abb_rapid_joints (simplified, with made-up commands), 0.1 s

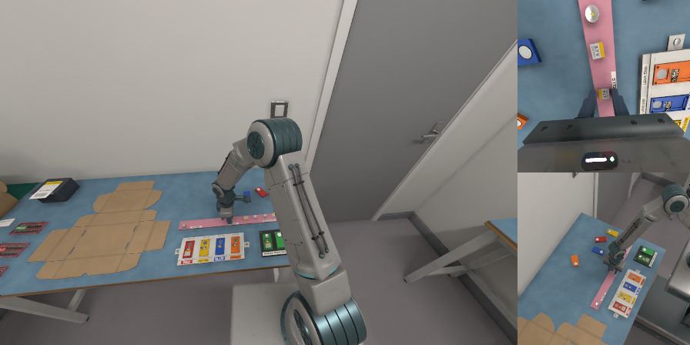R joints -18 41 18 111 -24 31 -38, 462 258 25, 0 0 -100, -100 -1 0, 29. Torso joints 537. Base. Camera 6 146 734, 73 -4 -68, -5 -100 0
MoveAbsJ [-18.1,41.3,18.5,111.0,-23.6,31.1,-38.0], v10, fine, tool0;
g_MoveTo 28.5;
Set_torso [537.1];
Set_base [0.0,0.0,0.0];

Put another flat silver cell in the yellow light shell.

MoveAbsJ [-18.1,41.3,18.4,110.9,-23.6,31.2,-38.0], v10, fine, tool0;
g_MoveTo 17.5;
